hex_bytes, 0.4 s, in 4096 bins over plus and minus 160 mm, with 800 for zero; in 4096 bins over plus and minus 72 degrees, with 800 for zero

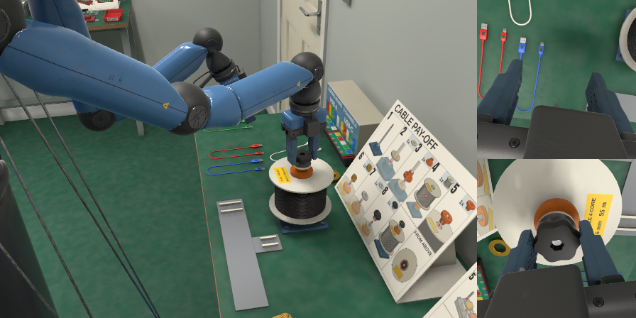R 130 635 983, 0 100 0, -92 0 -38, 47. L -1 611 1178, 41 91 6, 14 0 -99, 70. Base. Camera 1630, -2 54 84, 100 4 0

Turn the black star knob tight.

80180080D8017FE9F99A7800800800800800800423800800800
